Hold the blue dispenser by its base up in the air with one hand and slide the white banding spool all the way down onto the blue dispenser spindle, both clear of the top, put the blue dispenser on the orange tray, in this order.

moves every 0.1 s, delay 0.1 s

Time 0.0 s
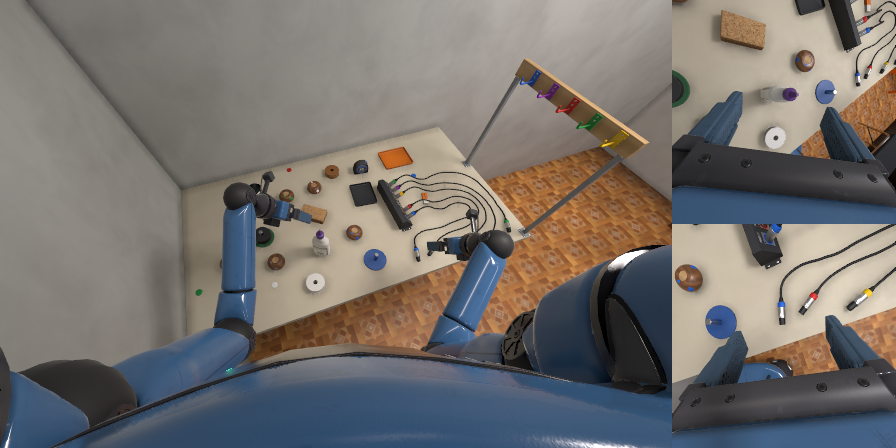C558 R589692349486588545599508515094e553652256 L467672363544584531588467465094e443648269

hold
R494500500503496501500 L501501496501501501500
R485500501507491501500 L503504489503503501500
R475501501511485502500 L506508480505506502500
R466501500514480504500 L508512472507508504500
R462500499515478506500 L509514467508509505500
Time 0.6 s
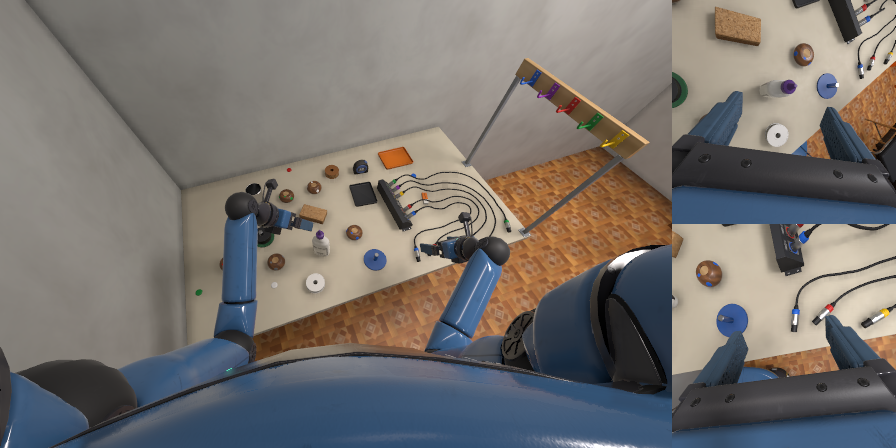C558 R581692349475582552594507533094e551652253 L469674357544584533586472457094e443649263

R462500499516477507500 L509515464508511506500
R462501499515477507500 L510517463509512506500
R463501499514478508500 L511517464509512506500
R464500499513479509500 L510515466508511505500
R466500498512480510500 L509514469507511505500
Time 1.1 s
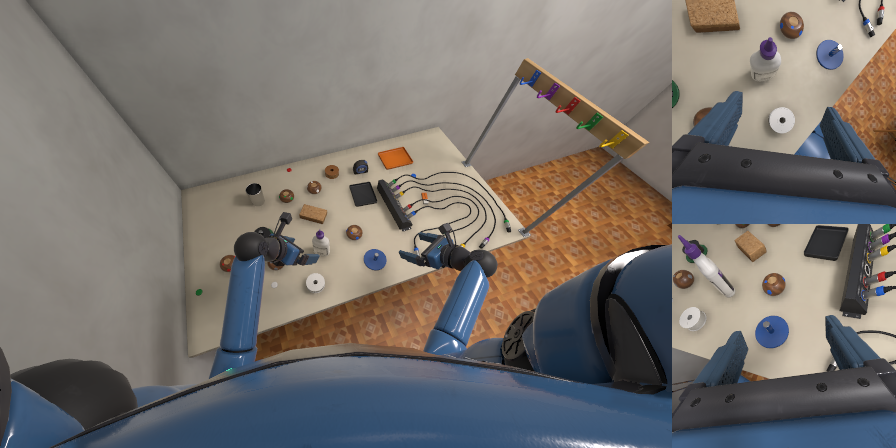C558 R560693349443561555571504570094e549652250 L475683337542583538577490437094e444652240

R471500498510483509500 L507511476506509504500
R480499498507487506500 L505507483504506503500
R489499499504493504500 L502504490502503502500
R495500499501497502500
hold
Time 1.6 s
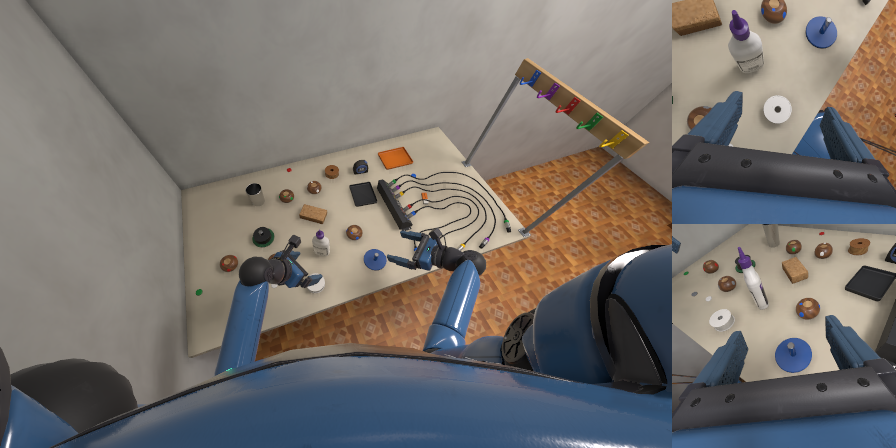C558 R548693348424545547552500585094e552652254 L477687327541582539569500428094e441651226

hold
L500500500
R500502500 L500502500
R500507500e500508500 L500507500e500507500
R500514500e500516499 L500514500e500516500
R500521500e500521500 L500521500e500521499
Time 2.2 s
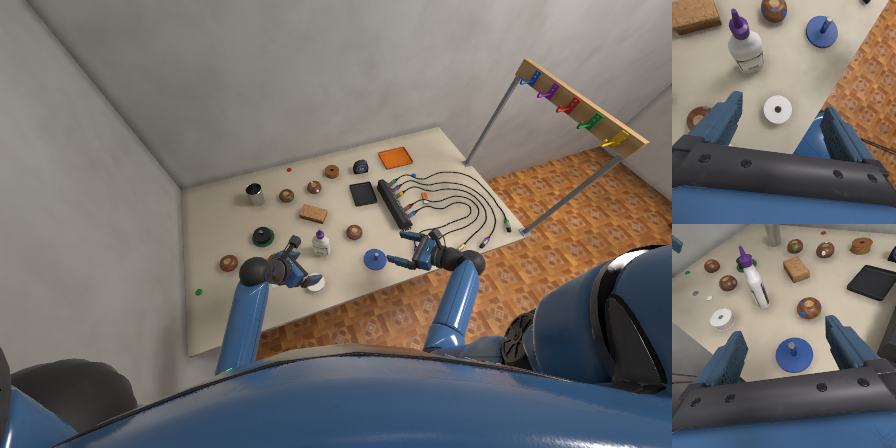C558 R548693348424545546552500585094e552652254 L477688328541582539569500428094e441651226

R500526500e500521500 L500525500e500521499
R500525501e500521500 L500525500e500521499
R501522500e500521500 L500523500e500521499
R501520500e500521500 L500520500e500521499
R500520500e500521499 L500520500e500520499
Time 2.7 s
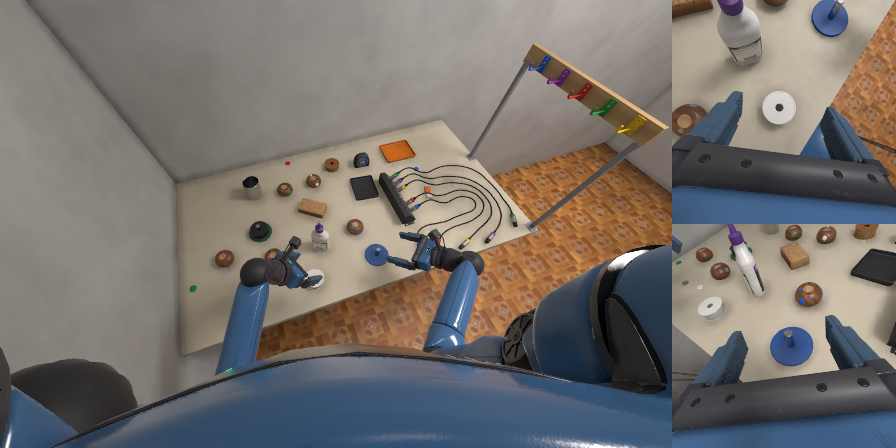C558 R548694348424545546552500585094e552652254 L477689327541582539569500428094e441651226

R499519500e499520499 L500519500e500520499
R500519500e499520499 L500519500e500520499
R500520500e500520500 L500520500e500520499
R500520500e500520500 L500520500e500520499
R500516500e499520499 L500516500e500520500
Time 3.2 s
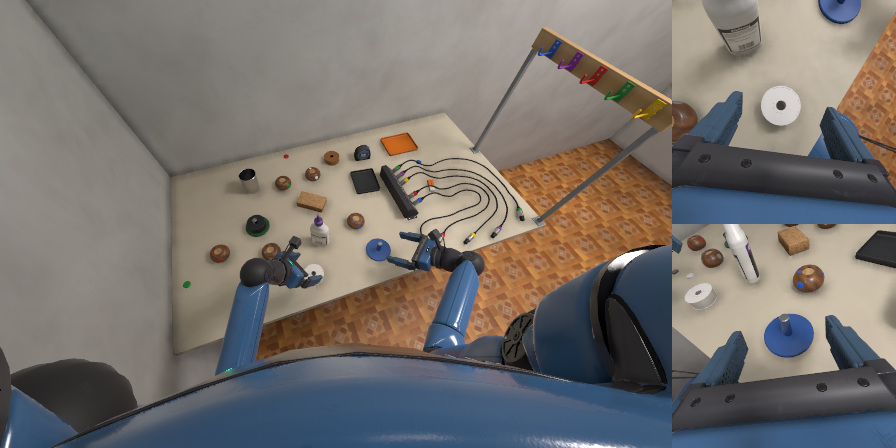C558 R548694348424545546552500585094e552652254 L477689327541582539569500428094e441651226

R500509500e499516498 L500509500e500516500
hold
hold
hold
hold
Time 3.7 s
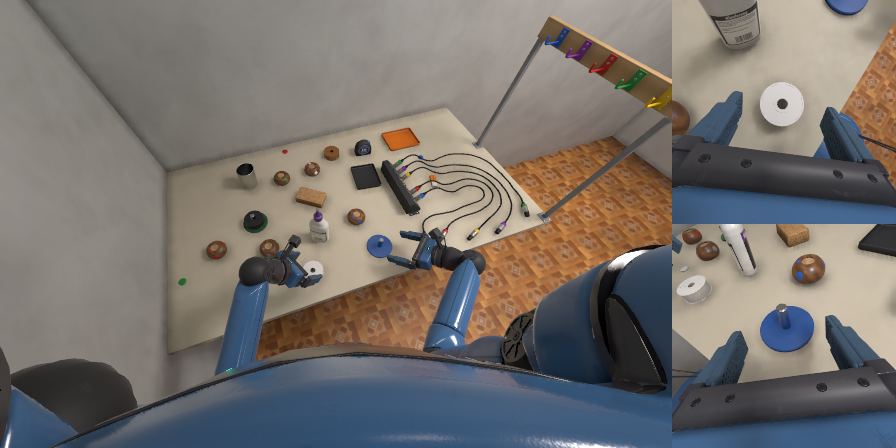C558 R548692348424545546552500585094e552652254 L477687327541582539569500428094e441651226

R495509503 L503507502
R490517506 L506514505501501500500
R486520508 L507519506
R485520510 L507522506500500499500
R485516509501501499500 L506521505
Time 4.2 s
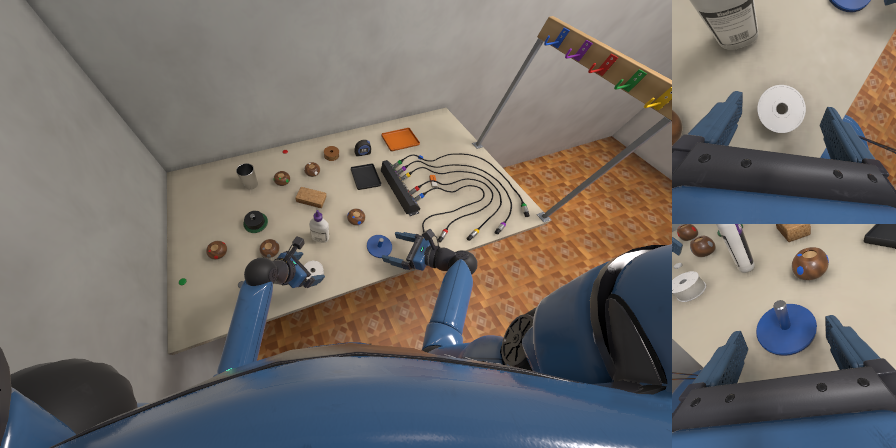C558 R544699351424545546552500585094e552652256 L479693329542582540568501427094e441651227

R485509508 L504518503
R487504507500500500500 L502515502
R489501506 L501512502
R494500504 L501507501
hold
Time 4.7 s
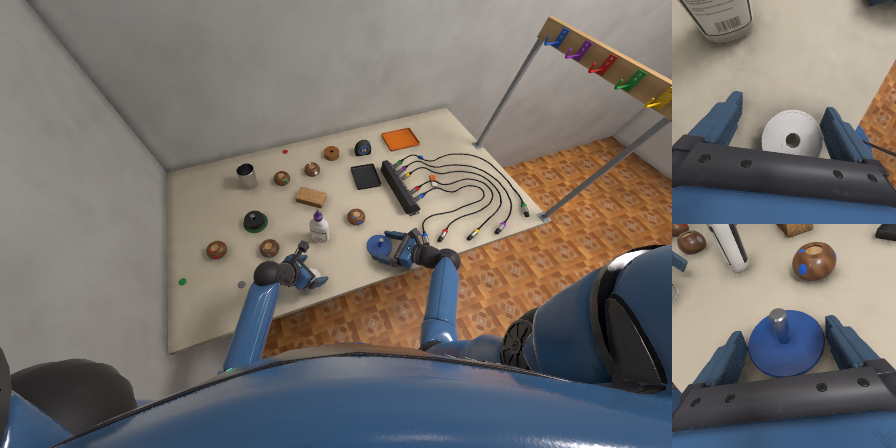C558 R537704355424545547552500585094e553652258 L482702331542582539569500427094e441651230

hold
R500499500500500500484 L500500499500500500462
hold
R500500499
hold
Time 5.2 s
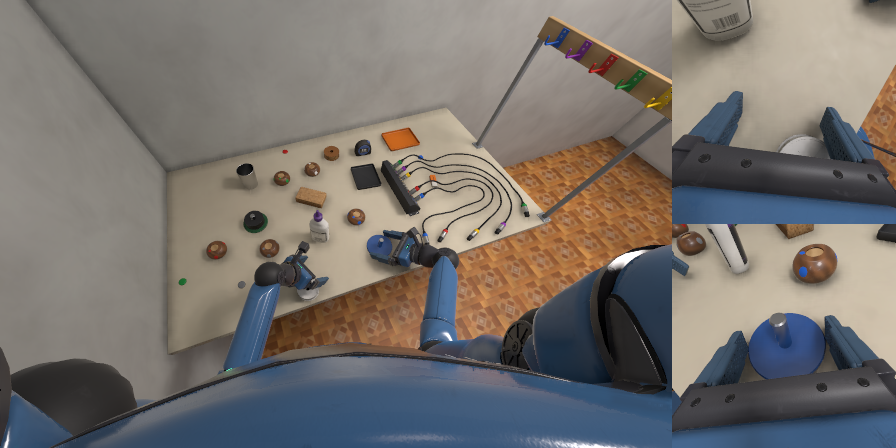C558 R536703356424545547552500585092e553652258 L482703331542582540569500427087e441651230

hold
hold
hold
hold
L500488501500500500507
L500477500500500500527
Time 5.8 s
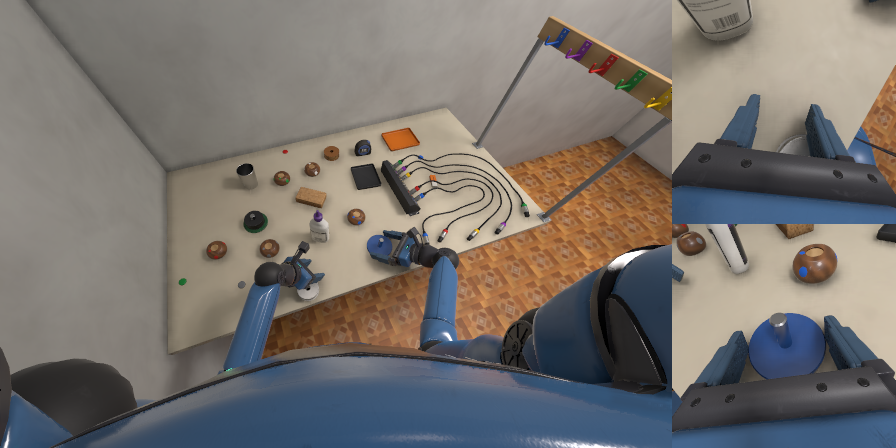C558 R536703356424545547552500585092e553652258 L482703331542582539569500427056e441651230

L497471492
L494472482500500500525
L490482471
L487494465500500500503
L489500469
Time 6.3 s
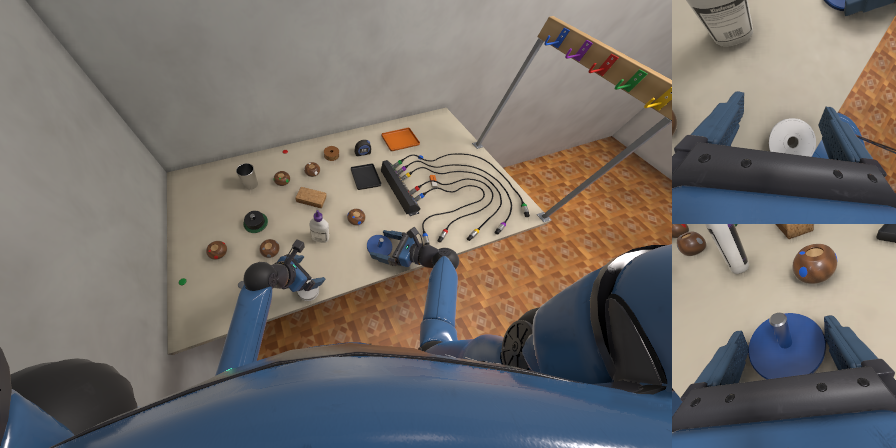C558 R536703356424545547552500585092e553652257 L479690324542582540569500427090e440650222

L493501478
L496501488
hold
hold
hold
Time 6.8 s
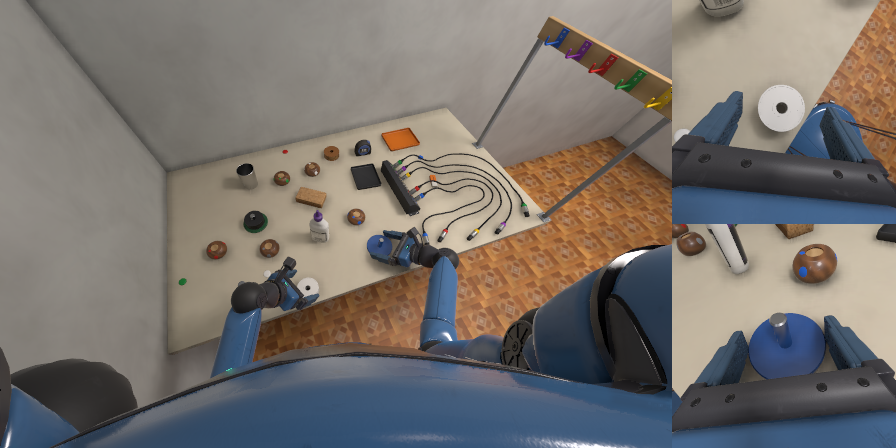C558 R536703356424545547552500585092e553652258 L475690314542582540569500427093e440647211

L503508502
L506517505
L506521505
L504521504
L503518503
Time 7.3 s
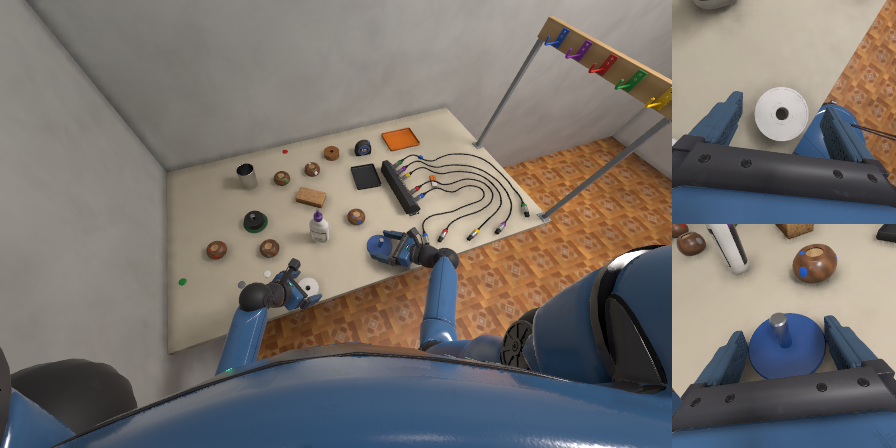C558 R536703356424545547552500585092e553652257 L477698315542582539569500427093e439647213

L503514502
L501508501
L500502500
hold
L500500499500500500462
hold
L500500500
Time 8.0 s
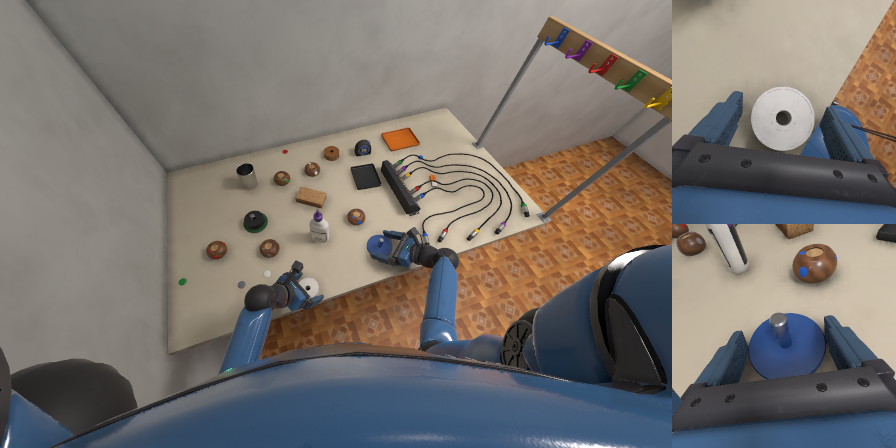C558 R536703356424545547552500585092e553652258 L478703316542582540569500427093e439648215

hold
hold
hold
hold
hold
R500497500500502500500 L500489500500501500500
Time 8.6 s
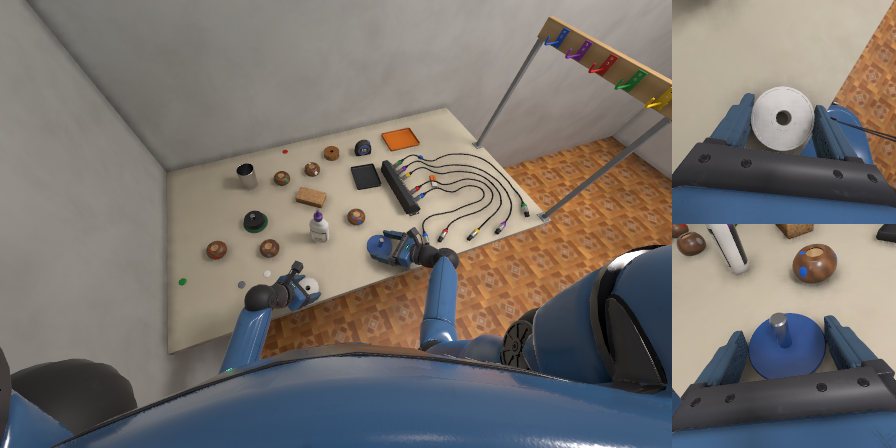C558 R536703356424545547552500585092e553652258 L478703316542582540569500427068e439648215

R501493501500503500500 L501476500500502500500
R501489502500505500500 L503464504500504500500
R501486501501506500500 L506456510500505500500
R501483501501507500500 L509452516500506500500
R501480504500509500500 L511452521500506500500
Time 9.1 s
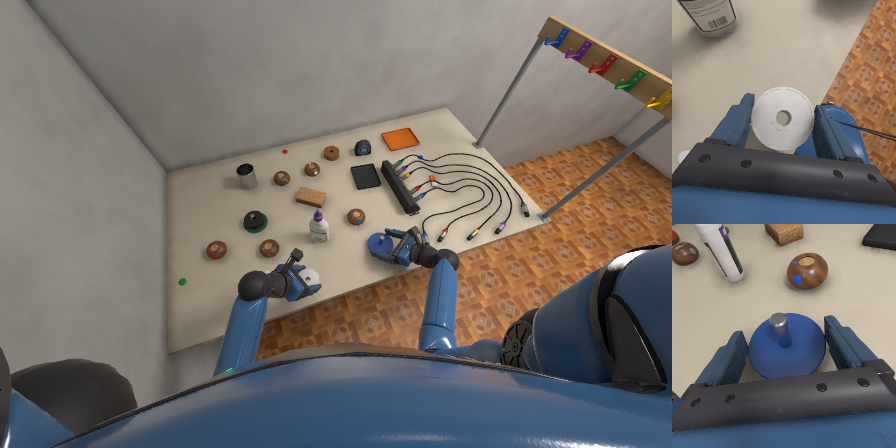C558 R537699356429546553559499580092e551652253 L480686319544582537564500423068e440649218

R499481507500510501500 L512453523500506500500
R498482510501510501500 L513453524500506499500
R498484514501510500500 L515455525500506499500
R497486517500511500500 L516457527500506500500
R496487518500511500500 L518462531500506500500
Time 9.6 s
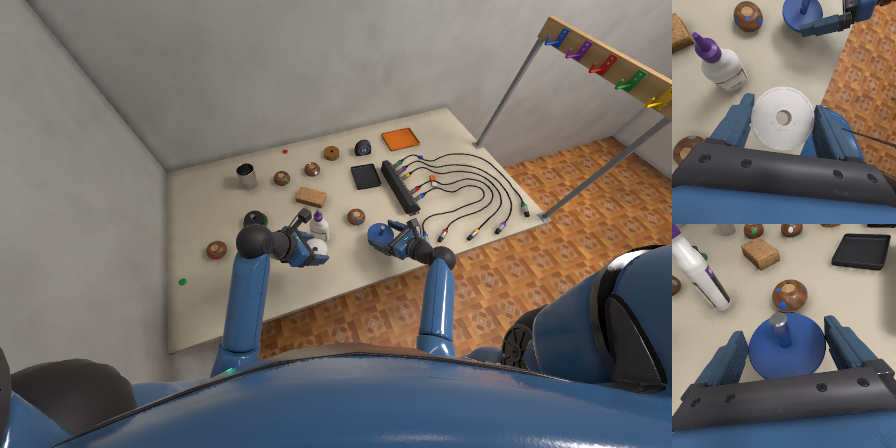C558 R536690362440546566574500568092e549652247 L487661332549581532555500416068e444652242

R496487519500510500500 L520466534500507500500
R496487520501510500500 L523473538500507500500
R496488520501510500500 L526481541500507499500
R496489518500510501500 L528490542500507499500
R496488517500509501500 L528497543501506500500
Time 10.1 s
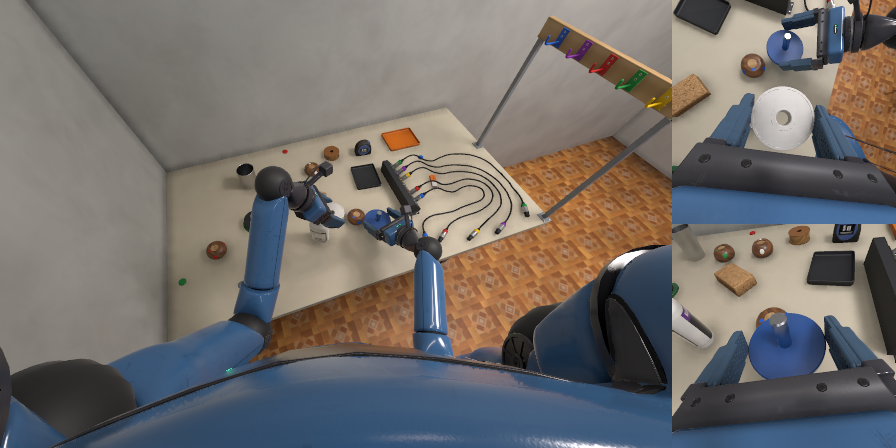C558 R534684373454546576586499552092e550652248 L500646353553582524543499410068e452646273

R496488516501508500500 L528504543501506500500
R497490514501508500500 L528511540501507499500
R498493510500506500500 L524522532501507499500
R498493508500505500500 L520530522501506500500
R498494506501504500500 L514528513501504500500
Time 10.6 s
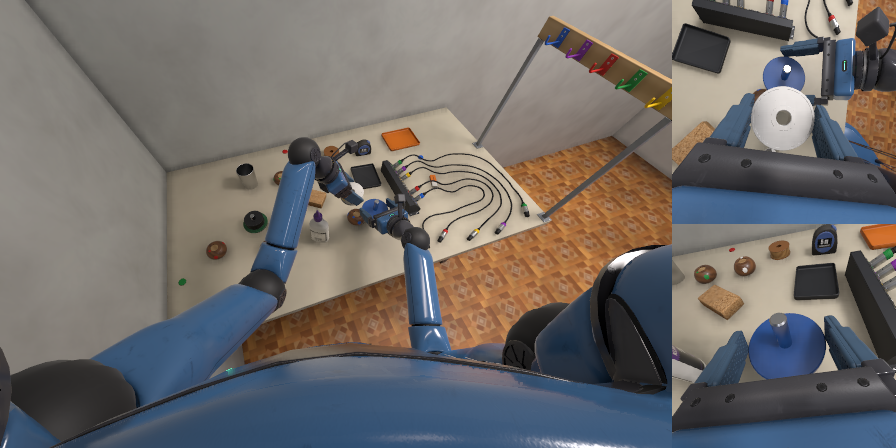C559 R532680380466546582592500539092e551652252 L515653373555582517531499405068e459635292

R498495504 L508521506501503500500
R499497501501501500500 L503511502
L500503500
hold
hold
L500500499
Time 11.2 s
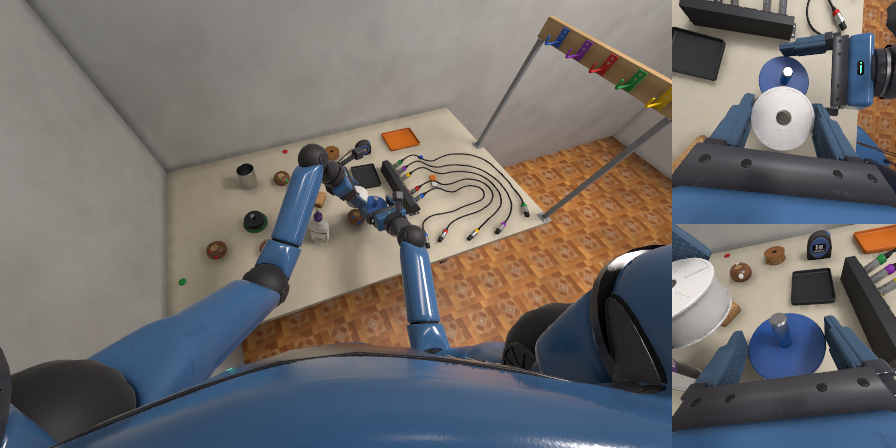C558 R532679382468545583593499536092e551652253 L518661376556581515527499404068e461633294

hold
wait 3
L505499500
L512499502
L519500504
L524502506500500499500
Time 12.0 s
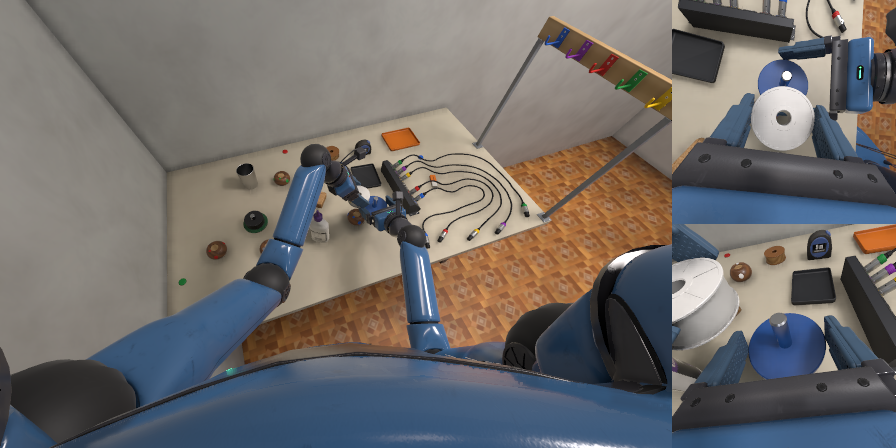C558 R532679382468545583593499536092e551652253 L521661377556581515527499404068e462632295

L525503507
L524504506
L518504504
L512504502
L506503501
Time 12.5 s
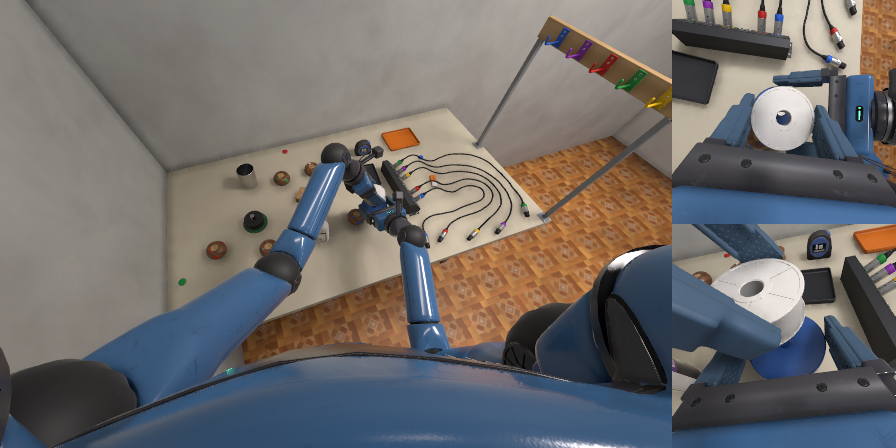C559 R532679382468545583593499536092e551652253 L533663380557581515527499404068e468627298

L503504500
L501505500
L500505500
L500507499
L500512499
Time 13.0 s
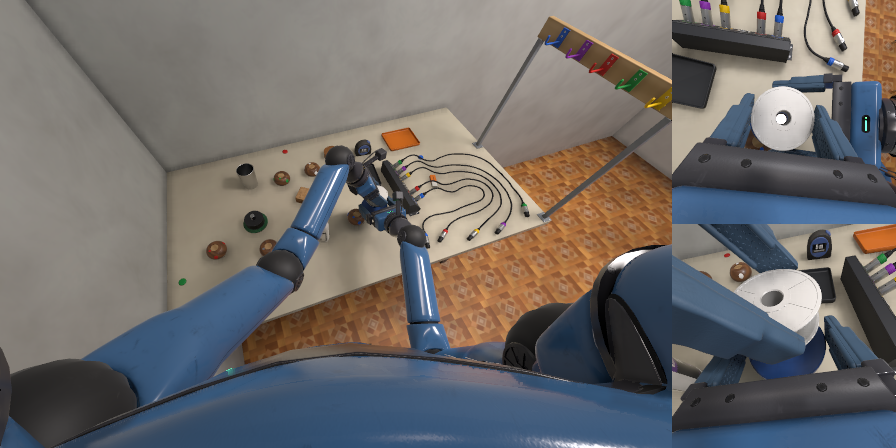C558 R532679382468546583593499536092e551652253 L535666381557581515527499404068e469626299

L500515499
L500515499
L500515499
L500513499
L500508499
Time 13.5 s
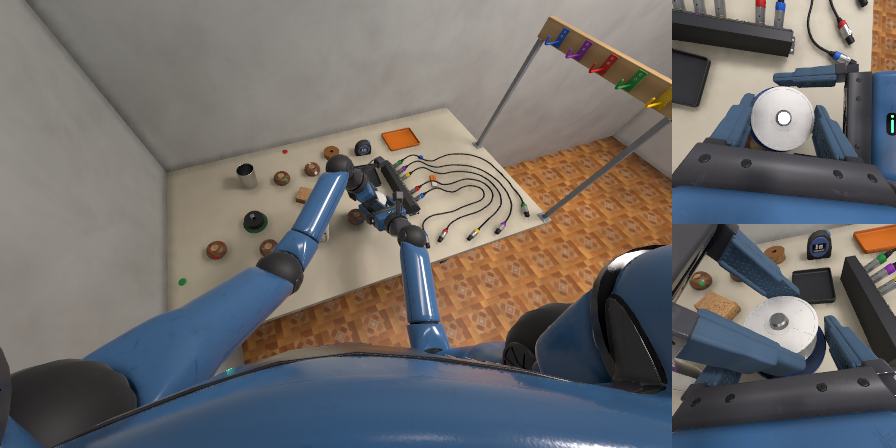C558 R532679382468545583593499536092e551652253 L535674381557581515527499404068e469627299

L500505499
hold
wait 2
L500500499500500500510
L500500499500500500507
hold
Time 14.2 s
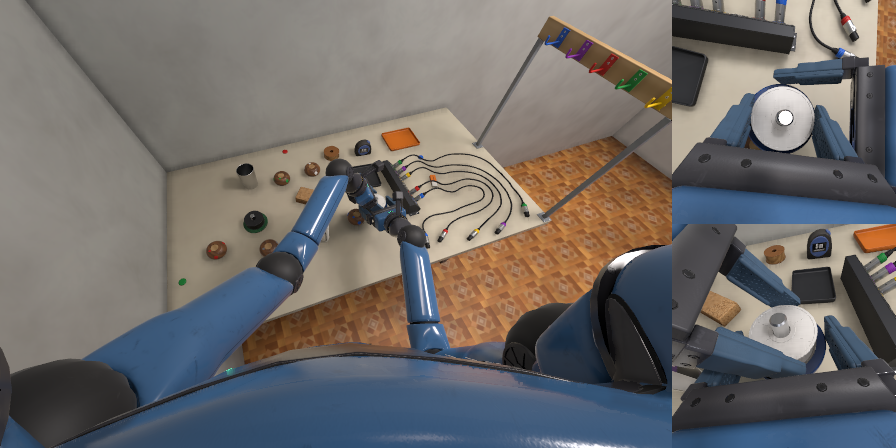C558 R532679382468546583593499536092e551652253 L535677381557581516527499404068e469627298

hold
hold
L500499500
L499495499
L497487499
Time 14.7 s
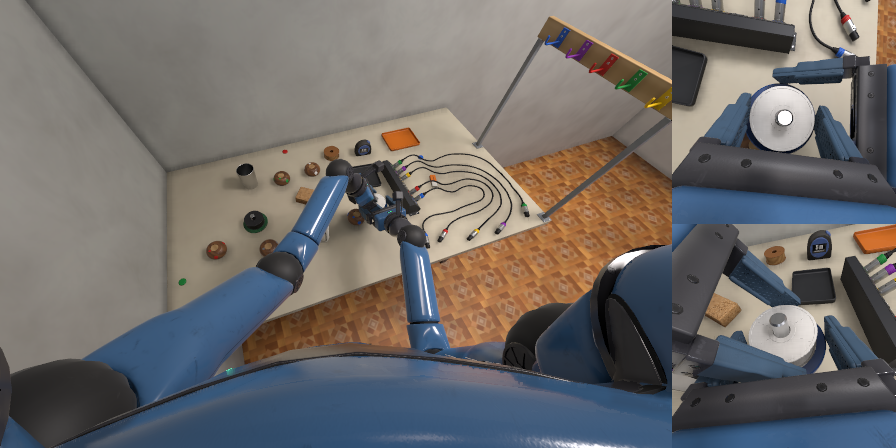C558 R532679382468545583593499536092e551652253 L535677381557581515527499404075e469627298

L493478498
L489471497
L481473494
L469480490500499501500
R506497498500501500500 L467480490
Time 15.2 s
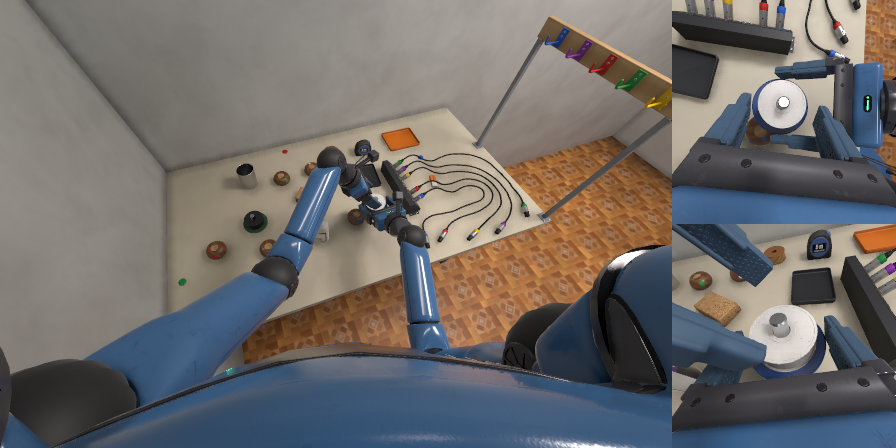C558 R532679382468545583593499536092e551652253 L528664379557581516528499404075e466629297

R517495496500502500500 L475474493
R530492494500504500500 L486473495500501501500
R543489492501506500500 L494479497
R551488491501507500500 L498487498
R554489490500507500500 L499494499
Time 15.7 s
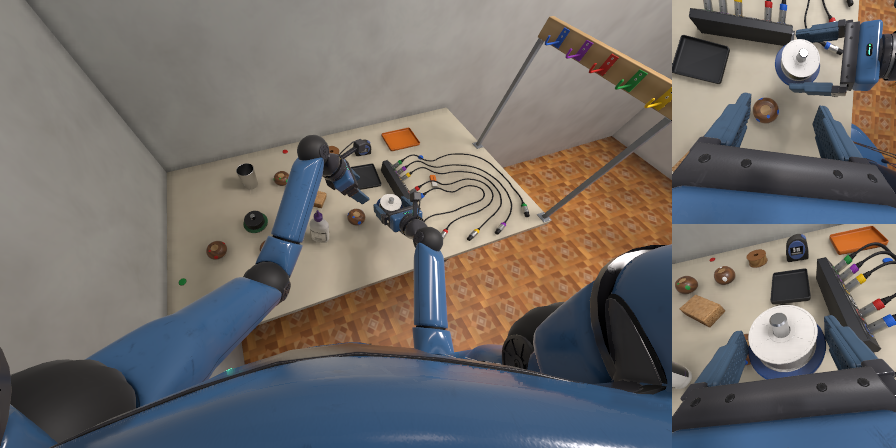C558 R547676379474546585596499529092e551652251 L518653376556582516528500404075e462632295

R555490490500508500500
R555493490501508500500
R555497490501508500500
R555501490500508500500
R555504490500508500500
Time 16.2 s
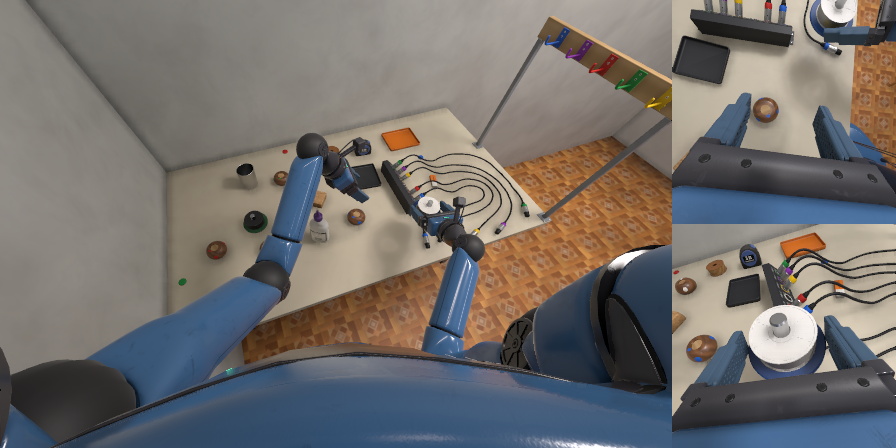C558 R577673374486545588599500516092e550652250 L518652376556582516528500404075e462632295

R555508490500508500500
R554511490500508500500
R553514490500508500500
R552515490501507500500
R549515490501506499500
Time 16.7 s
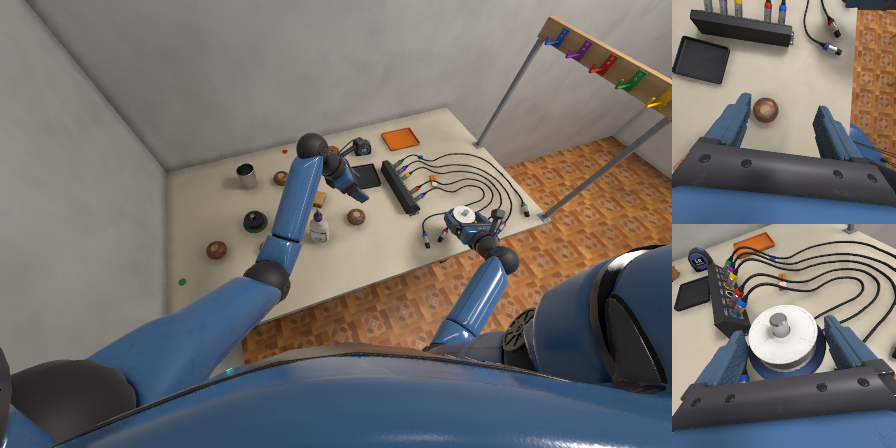C558 R607679368499546589600500502092e554652256 L518652376556582516528500404075e462632295

R541513492500505499500
R530509494500504500500
R517504496
R506500498500501500500
hold
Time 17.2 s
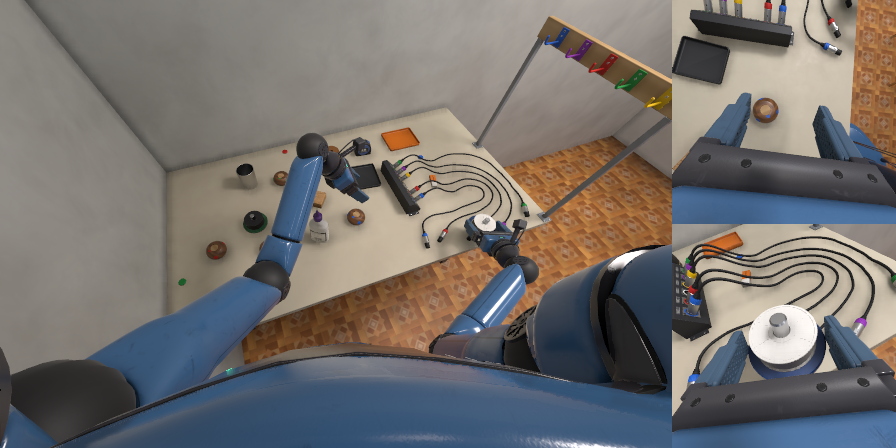C558 R623685365505545589600500495092e560651261 L518652376555582516528500404075e461632295

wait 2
R500498499
hold
R500497499
L499498500
hold
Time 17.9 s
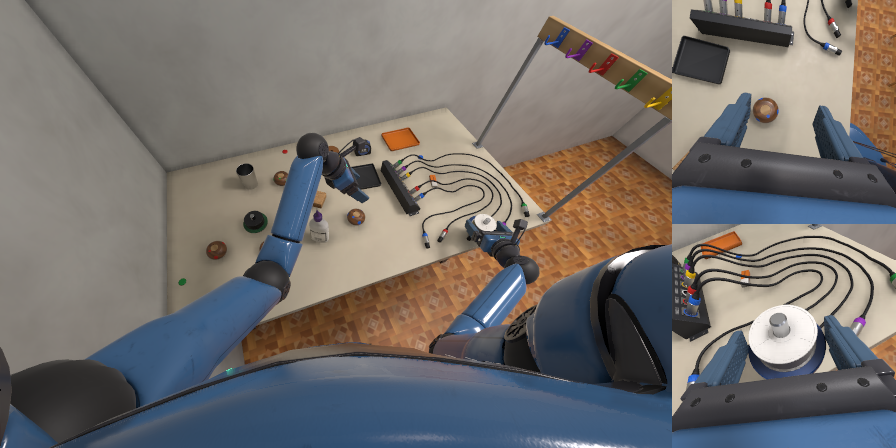C558 R624685365505545589600500495092e560651261 L518652376555582516528500404075e462632295

hold
hold
B500498502
B502492508
B504483516
B506474524
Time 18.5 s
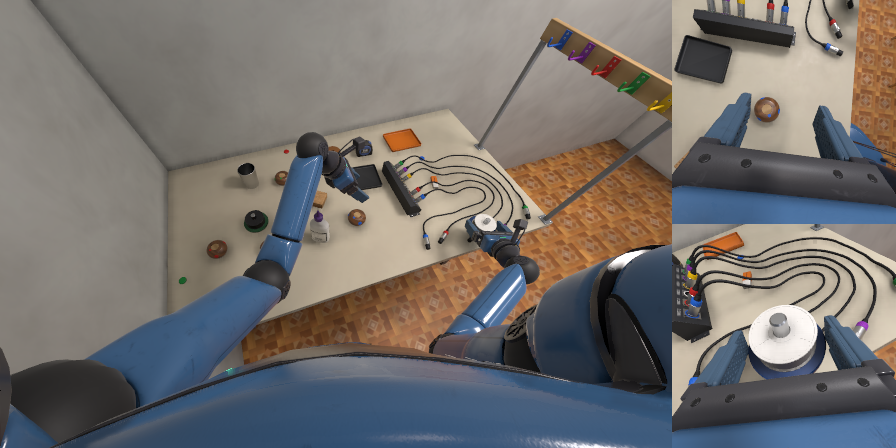C558 R624684366505545589600500495092e561651261 L518651376556581516528500404075e462632296

B509466532
B511459539
B513453545
L500500500 B514447551
B516443556
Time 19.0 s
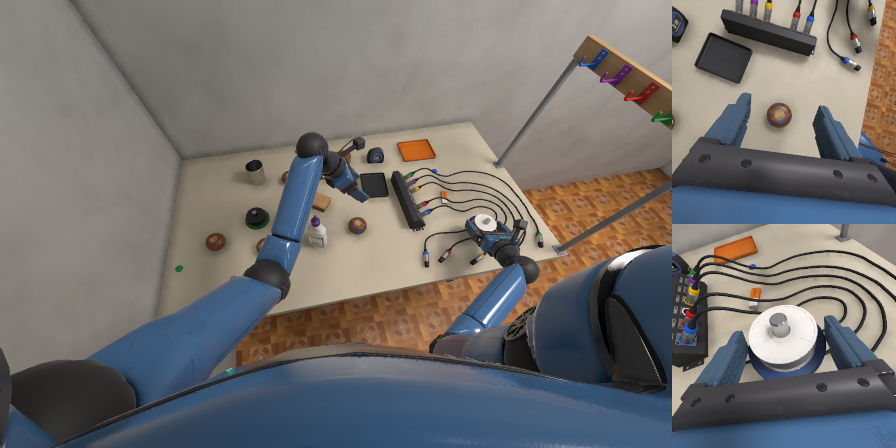C558 R624685365505545589600500495092e558651259 L518652376556582516528500404075e460632296

B517440558
B518438560
R500499500 B517437561
B517437561
B517439559
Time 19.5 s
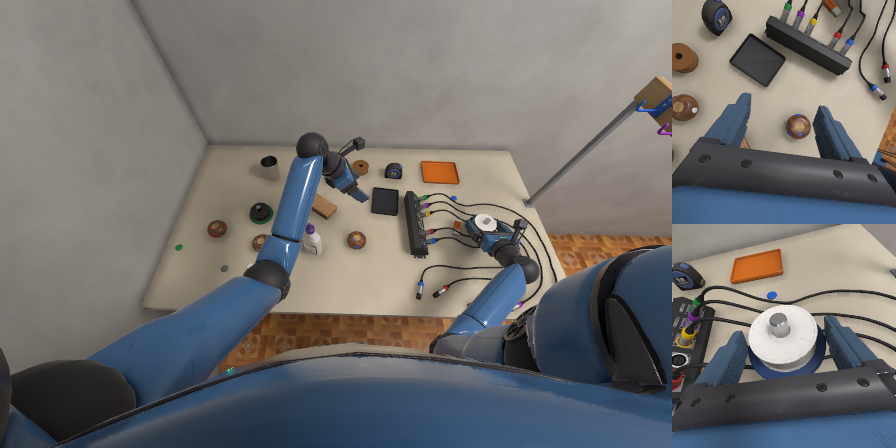C558 R624685365505546589600500495092e557651258 L518652376555582516528500404075e459632295

B517443556
B515447553
B513451548
B511457541
B509464534
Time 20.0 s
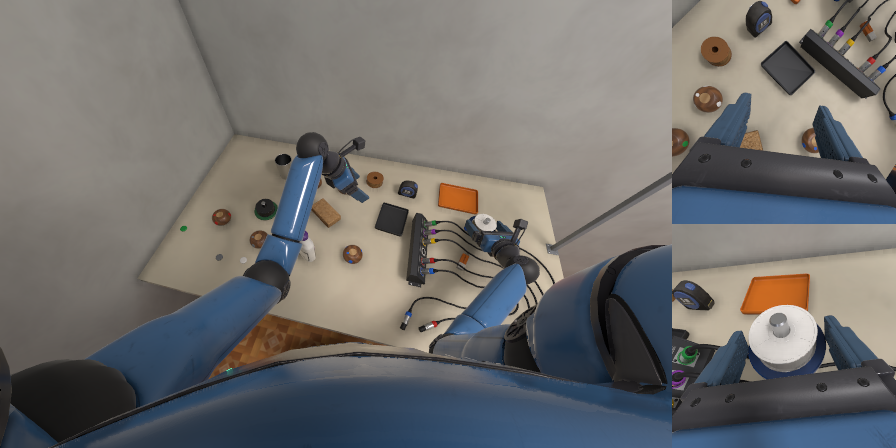C559 R623685365505546589600500495092e558651259 L518652376555582516528500404075e460632295

B507472527
B505480519
B502489510
hold
hold
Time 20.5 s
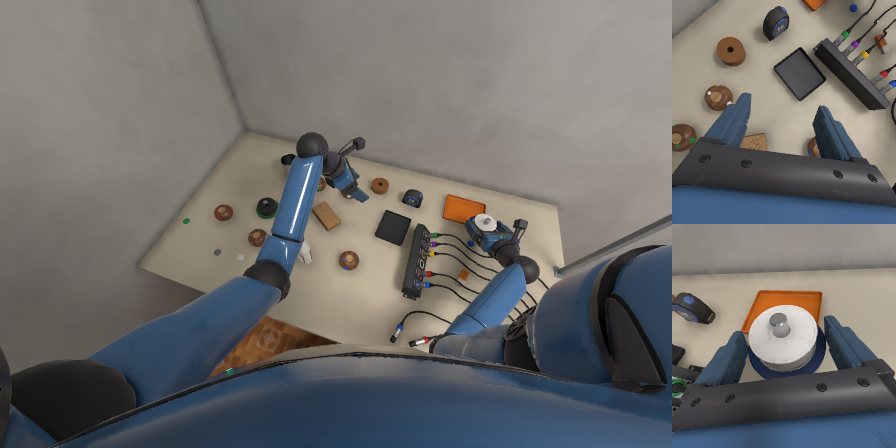C559 R623685365505546589600500495092e560651260 L518652376555582516528500404075e461632295

hold
hold
hold
R500502508
R499505518
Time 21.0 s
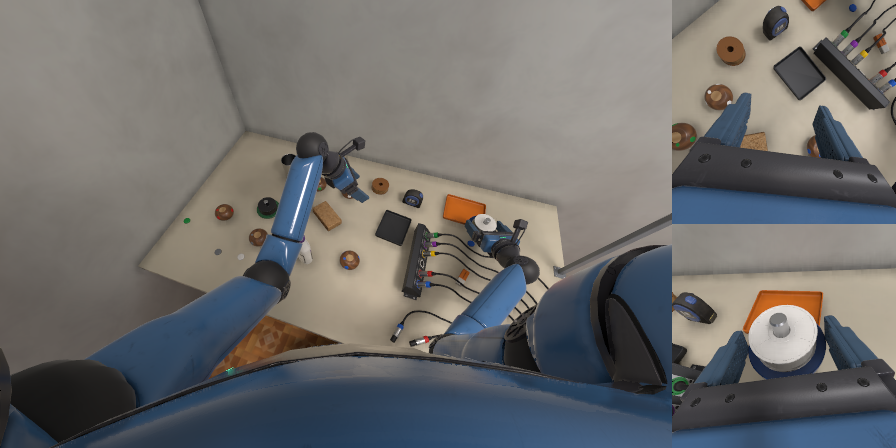C558 R624685365505546589600500495092e560651261 L518652376555582516528500404075e461632295

R499507527500499500500
R499510534
R499512538
R499513538
R499513535
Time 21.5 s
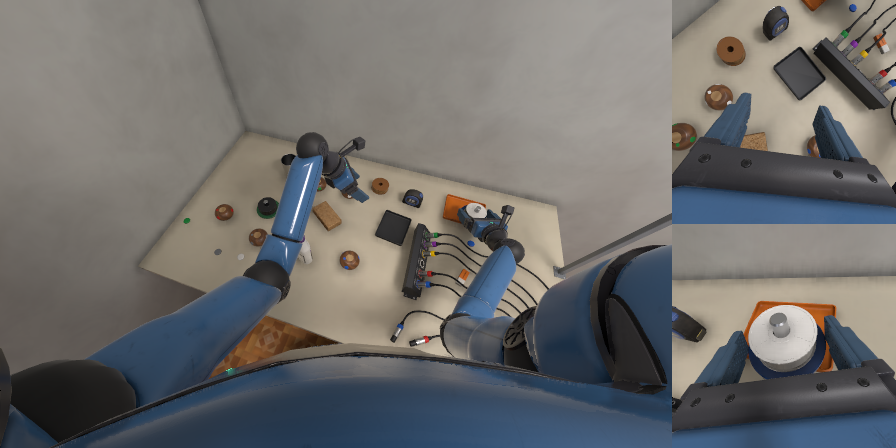C558 R623692383504546589600500496092e568648271 L518652376555582516528500404075e462632296

R499513529501499500500
R499513517
R500514506500500500500
R500513500
R500511499500500500510
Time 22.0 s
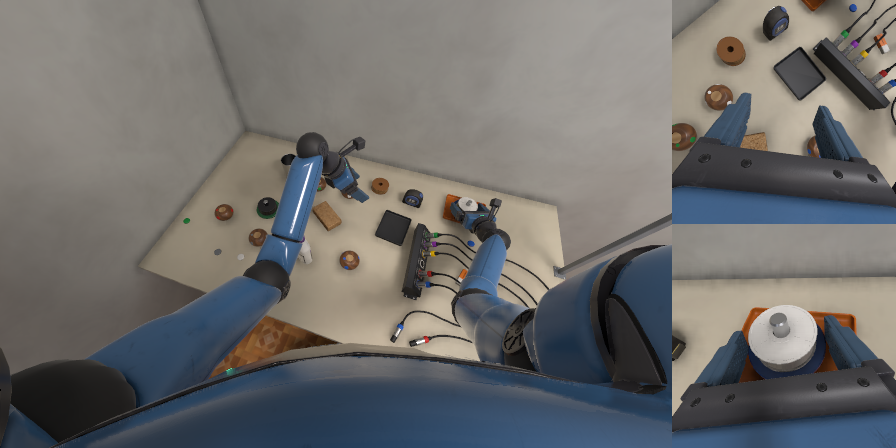C559 R623700394503546589600500496092e575643283 L518652376555582516528500404075e462632295

R500506499
hold
hold
hold
hold
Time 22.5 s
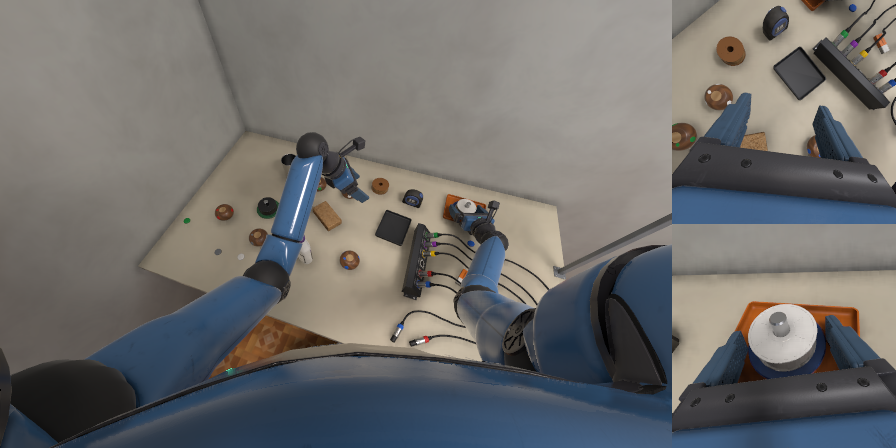C558 R624703394503545589600500496094e577642285 L518652376556582516528500404075e462632296

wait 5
R499500501
hold
hold
hold
R499492496
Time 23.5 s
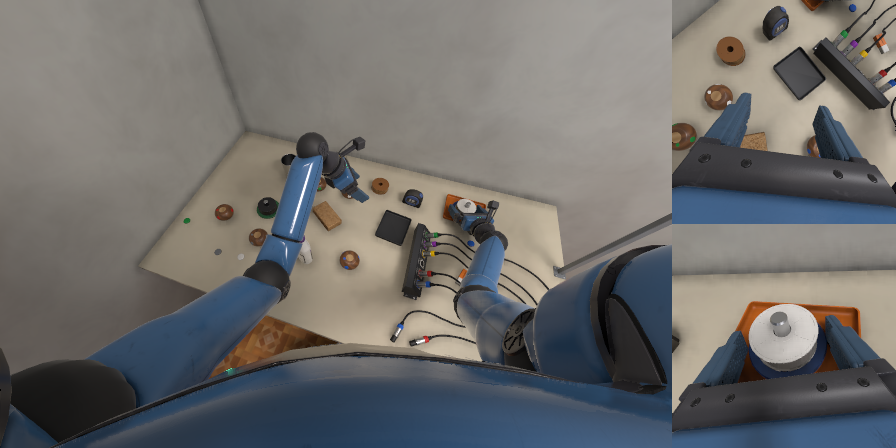C558 R623703394503545589600500496094e577642285 L518652376556582516528500404075e462632296

R499482490
R499472482
R499468474
R499466468
R499467467
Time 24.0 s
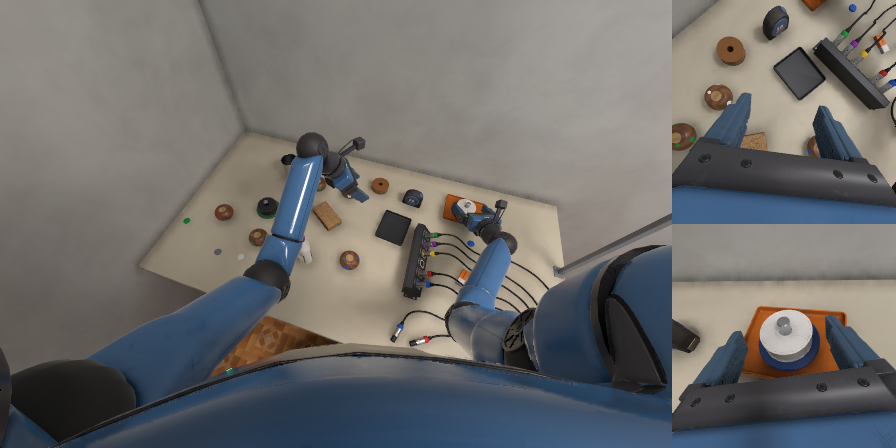C558 R623692387503546589600500496094e570647275 L518652376556582516528500404075e462632296

R499474474
R499483484
R500492492
R500497498
hold
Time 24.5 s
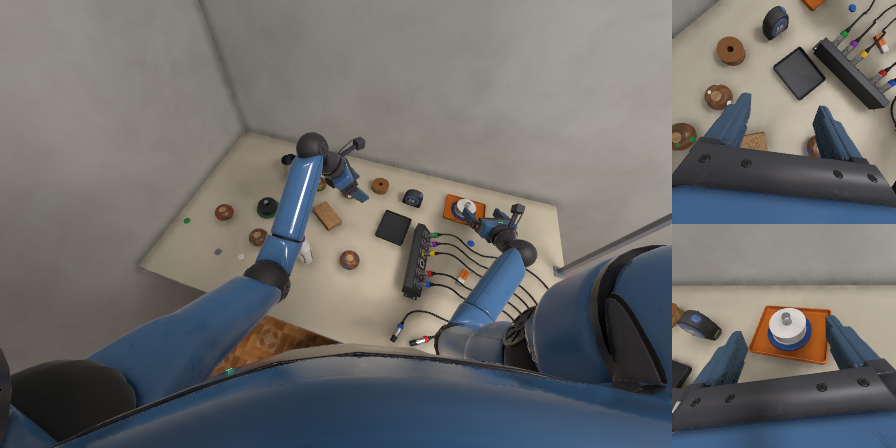C558 R623681375503546589600500496094e564650266 L518652376556582516528500404075e462632296

hold
hold
hold
hold
hold
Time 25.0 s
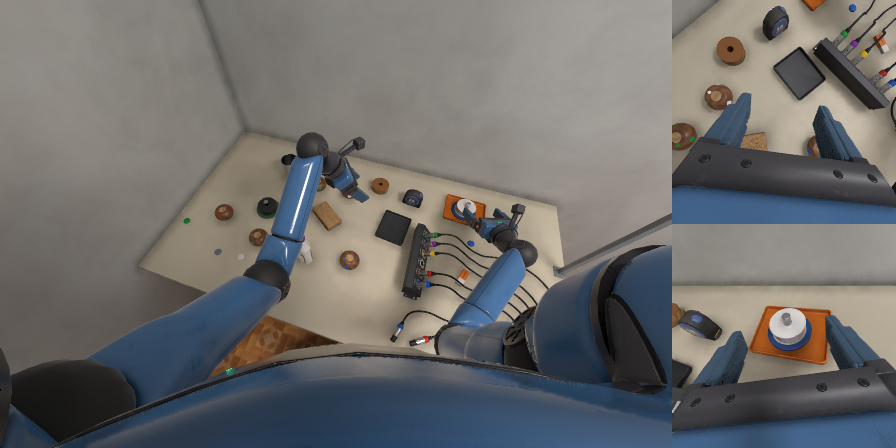C558 R623680375503545589600500496094e564650266 L518652376556582516528500404075e462632296

hold
hold
